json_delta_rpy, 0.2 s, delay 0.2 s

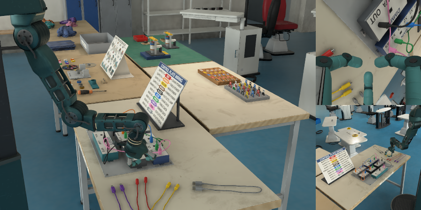R 415 -238 912, 56 27 -78, 83 -13 55, 27, tips 0 -22 136, 19 11 136, -19 11 137. Base. Camera -475 -1367 1744, 61 70 -37, 76 -65 0

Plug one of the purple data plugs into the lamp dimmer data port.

{"arm": {"position": {"x": -52.3, "y": -3.8, "z": -16.6}, "rotation": {"roll": 3.0, "pitch": 5.4, "yaw": 5.4}, "grip": 0.19}}
